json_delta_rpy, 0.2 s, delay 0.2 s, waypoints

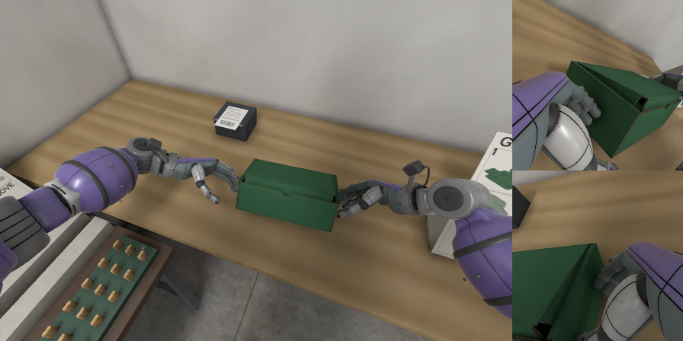R 494 -108 83, -24 76 -61, 89 -7 -44, 61, tips 15 9 125, 21 85 125, 4 84 126, -13 85 122. L 463 174 87, -47 -82 -33, -88 41 23, 61, tips 15 -9 124, 20 -87 125, 4 -85 125, -13 -85 122. Base. Camera 145 19 571, 63 16 -76, 24 -97 0

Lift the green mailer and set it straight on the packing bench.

{"right": {"position": {"x": -22.7, "y": 7.4, "z": -21.0}, "rotation": {"roll": 1.1, "pitch": -16.6, "yaw": 0.4}, "grip": 0.48, "thumb": {"thumb_x": 7.0, "thumb_y": 2.0, "thumb_z": -1.0}, "index": {"index_x": 1.4, "index_y": -4.5, "index_z": 1.6}, "ring": {"ring_x": -0.4, "ring_y": 0.4, "ring_z": 0.4}}, "left": {"position": {"x": -24.8, "y": -6.2, "z": -31.1}, "rotation": {"roll": 0.0, "pitch": -16.8, "yaw": -0.9}, "grip": 0.69, "thumb": {"thumb_x": 0.0, "thumb_y": -0.1, "thumb_z": 0.8}, "index": {"index_x": 3.9, "index_y": -9.5, "index_z": -1.1}, "middle": {"middle_x": 0.0, "middle_y": -0.7, "middle_z": 0.0}, "ring": {"ring_x": 0.0, "ring_y": 0.2, "ring_z": 0.0}}, "base": {"forward": 0.0, "left": -0.3, "turn_left": 0.0}}
